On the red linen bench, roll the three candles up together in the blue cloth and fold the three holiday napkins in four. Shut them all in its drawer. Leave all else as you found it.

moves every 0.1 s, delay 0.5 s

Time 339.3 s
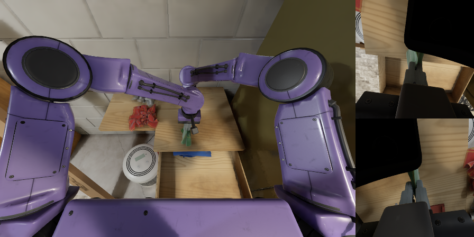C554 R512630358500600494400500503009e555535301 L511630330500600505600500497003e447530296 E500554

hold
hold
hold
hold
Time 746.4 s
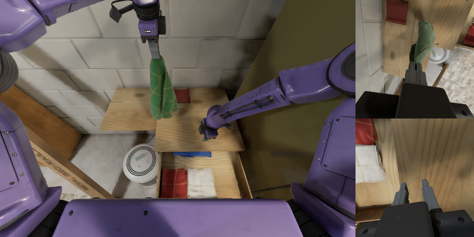C554 R535648327494599509486490599030e575525291 L478557366500598521500521402002e433516284 E500554

hold
hold
hold
hold
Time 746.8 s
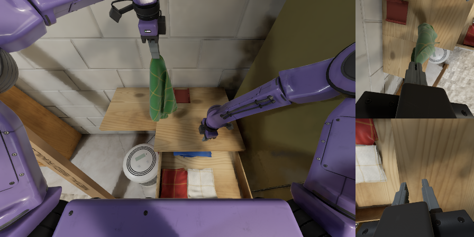C554 R535648327494599509486490599030e575525291 L478557366500598521500521402002e433516284 E500554

hold
hold
hold
hold
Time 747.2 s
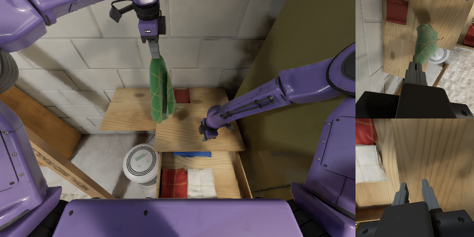C554 R535648327494599509486490599030e575525291 L478557366500598521500521402002e433516284 E500554

hold
hold
hold
hold
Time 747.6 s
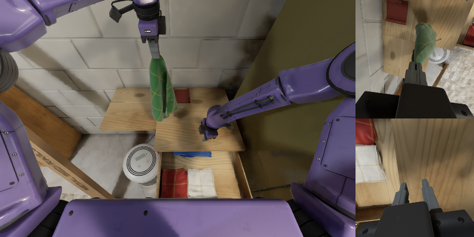C554 R535648327494599509486490599030e575525291 L478557366500598521500521402002e433516284 E500554

hold
hold
hold
hold
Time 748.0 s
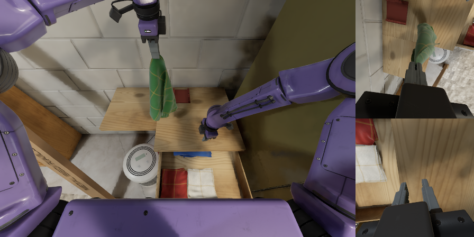C554 R535648327494599509486490599030e575525291 L478557366500598521500521402002e433516284 E500554

hold
hold
hold
R501500500
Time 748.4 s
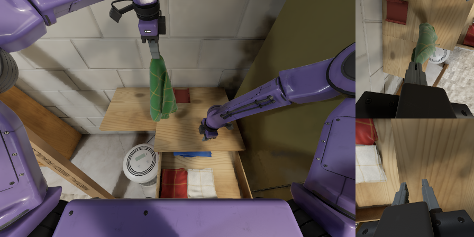C554 R535648327494599509486490599030e575525291 L478557366500598521500521402002e433516284 E500554

R502501501498501500500
R504502503496503500500e501503503
R506502504494504500500e500504504
R508503505493505500500e499505505 L501500500
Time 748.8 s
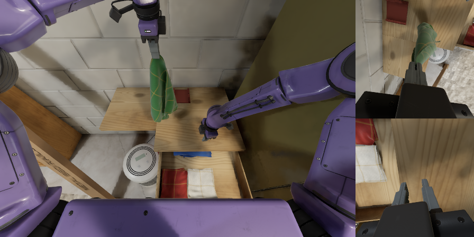C554 R535648327494599509486490599030e575525291 L478557366500598521500521402002e433516284 E500554

R507503505491506501500e501508506
R505503505488507503500e502510507
R502502505486507505500e503512508
R498499507485507509500e503513509
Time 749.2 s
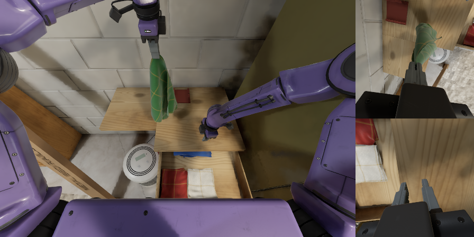C554 R535649327494600506488493599030e575526292 L478557366500598521500521402002e433516284 E500554

R493497508485506513500e504514509
R487494512486506518500e504515509
R482491516488506522500e504516509
R478486522491506525500e505516509
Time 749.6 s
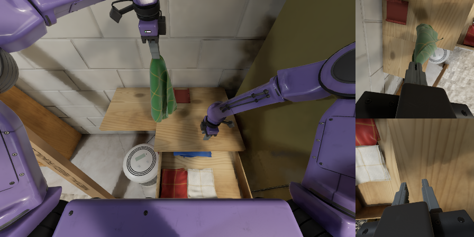C554 R537650329494600497494502600030e576528294 L478557366500598521500521402002e433516284 E500554

R475481528494505528500e505516509
R475477533498505531500e505516508
R477473539502505532500e505516507
R480470543506506531500e505516506
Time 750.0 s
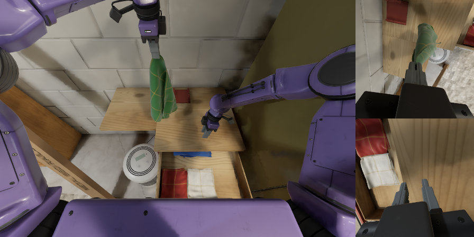C554 R535649332477595479500521598030e577533297 L478557366500598521500521402002e433516284 E500554

R483468544510506530500e505515506
R488469543512506527500e504513505
R493470541513506524500e505512504
R496473536513506521500e504511504
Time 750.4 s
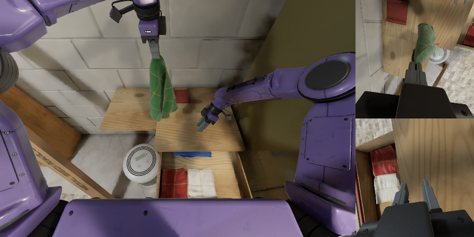C554 R528644340451584475498528596030e578538300 L478557366500598521500521402002e433516284 E500554

R498476530512505517500e503508503
R500482523510504513500e502506502
R501487515506503508500
R501493508503502504500
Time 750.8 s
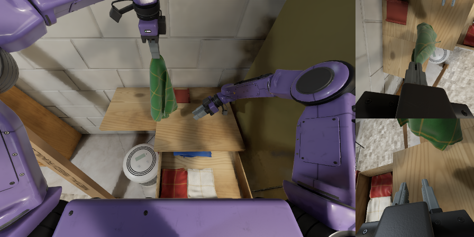C554 R522633354424563485496517598030e579542302 L478557366500598521500521402002e433516284 E500554

hold
hold
hold
hold
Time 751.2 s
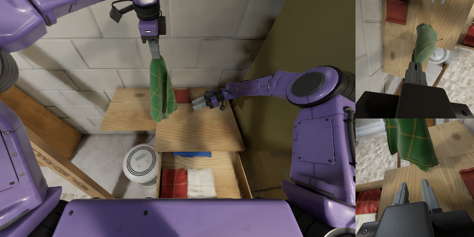C554 R521625365412547498499503600030e580546303 L478557366500598521500521402002e433516284 E500554

hold
R500500499
R499499499
hold
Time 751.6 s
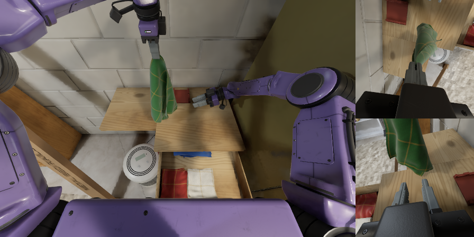C554 R521623367410544500500500600030e580546303 L478558366500598521500521402002e433516284 E500554

hold
hold
hold
hold
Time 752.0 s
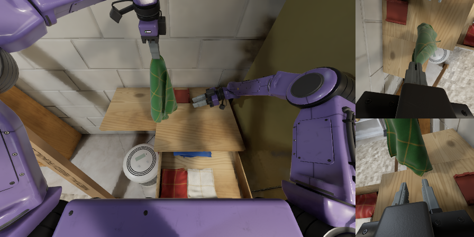C554 R521624367410544500500500600030e580546303 L478558366500598521500521402002e433516284 E500554

L500499500500494498500
L500499500500486497500
L500499500500478495500e503499498
L501500499500472494500
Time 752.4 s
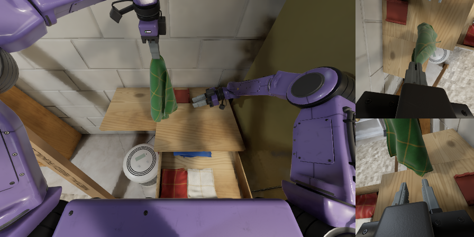C554 R520623367410544500500500600030e580546303 L478558366500598521500521402002e433516284 E500554

L501500499500467493500
L501500499500463492500
L500499500500460492500
L500499500500459491500
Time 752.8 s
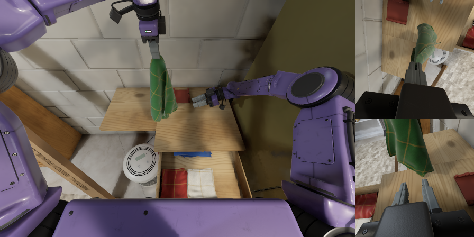C554 R520623367410544500500500600030e580546303 L478557366500598521506521402002e433516284 E500554

L500499500500459491500
L500500500500461491500
L500500499500463492500
L500500499500466493500
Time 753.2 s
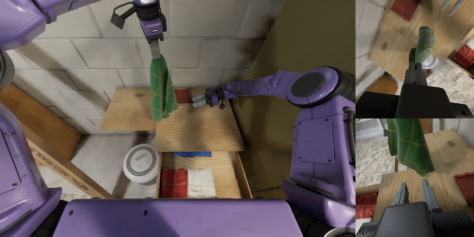C554 R520623367410544500500500600030e580546303 L478557366500598521542519411002e436514282 E500554

L500500499500471494500
L501500500500476495500e504499498
L500499500500485497500
L501499500500492498500
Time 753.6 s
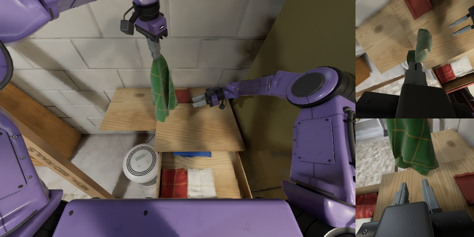C554 R520623367410544500500500600030e580546303 L478557366500598521580513441002e439513280 E500554

hold
hold
hold
L500500499
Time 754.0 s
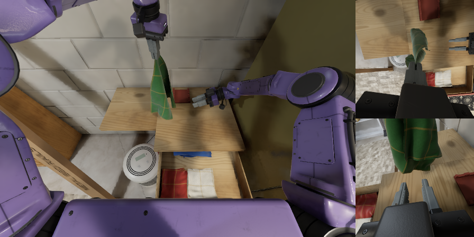C554 R520623367410544500500500600030e580546303 L478557366500598521596506473002e442512279 E500554

hold
hold
hold
hold
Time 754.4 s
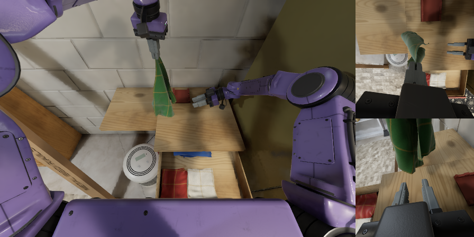C554 R520623367410544500500500600030e580546303 L478557366500598521598504480002e442512279 E500554

hold
hold
hold
hold
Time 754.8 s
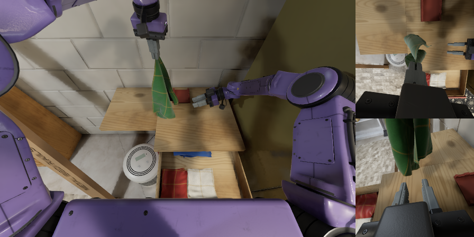C554 R520623367410544500500500600030e580546303 L478557366500598521598504480002e442512279 E500554

hold
hold
hold
hold
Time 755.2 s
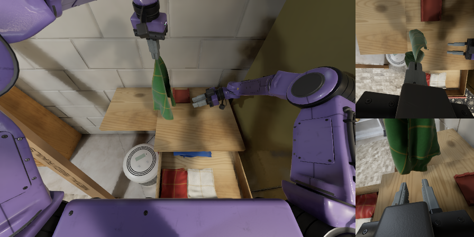C554 R520623367410544500500500600030e580546303 L478557366500598521598504480002e442512279 E500554

hold
hold
hold
hold
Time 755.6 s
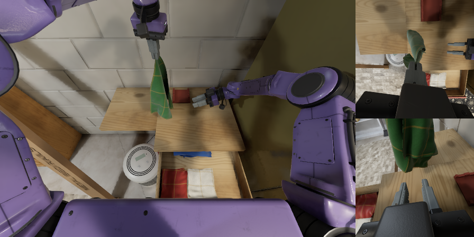C554 R520623367410544500500500600030e580546303 L478557366500598521598504480002e442512279 E500554

hold
hold
hold
hold
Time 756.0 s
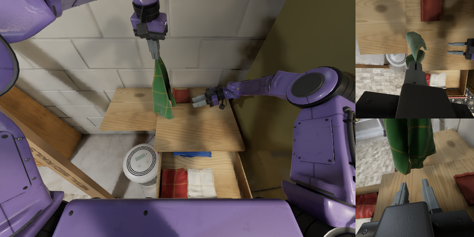C554 R520623367410544500500500600030e580546303 L478557366500598521598504480002e442512279 E500554

hold
hold
hold
hold
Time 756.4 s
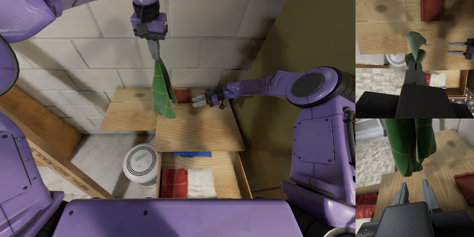C554 R520623367410544500500500600030e580546303 L478557366500598521598504480002e442512279 E500554

hold
hold
hold
hold
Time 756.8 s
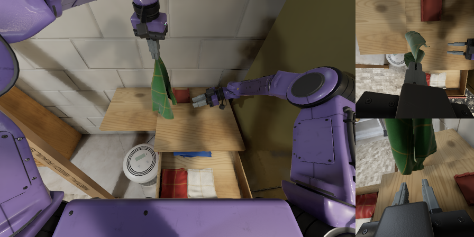C554 R520623367410544500500500600030e580546303 L478557366500598521598504480002e442512279 E500554

hold
hold
hold
hold
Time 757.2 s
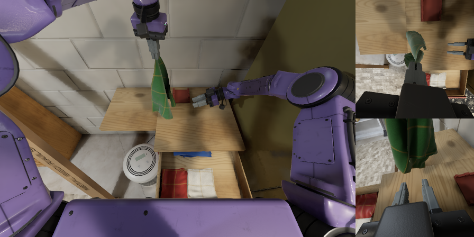C554 R520623367410544500500500600030e580546303 L478557366500598521598504480002e442512279 E500554

hold
hold
hold
hold
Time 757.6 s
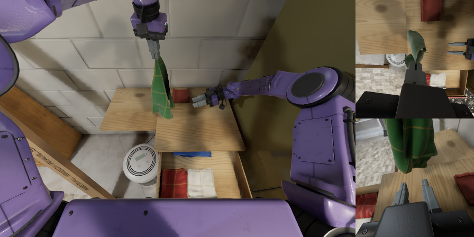C554 R520623367410544500500500600030e580546303 L478557366500598521598504480002e442512279 E500554

hold
hold
hold
hold
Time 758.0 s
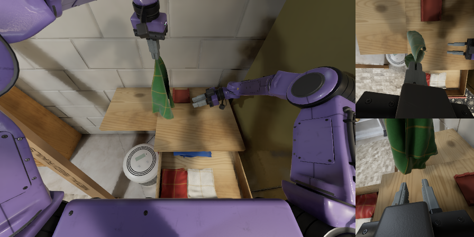C554 R520623367410544500500500600030e580546303 L478557366500598521598504480002e442512279 E500554

hold
hold
hold
hold
